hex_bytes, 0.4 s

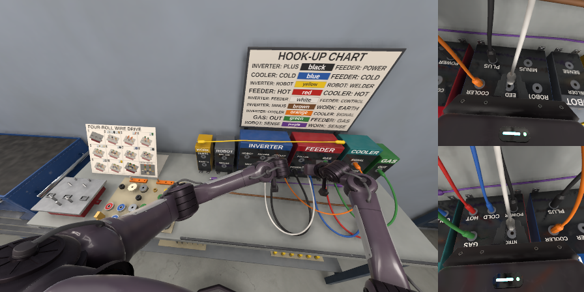R 435 575 472, 6 75 66, -100 0 8, 18. L 230 572 492, 5 74 67, -100 0 8, 18. Base. Camera 1607, 0 66 75, 100 0 0

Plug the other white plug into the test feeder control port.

6CE7ED8C0800800800FFF6F67EA8DC81281C819FF6800800800
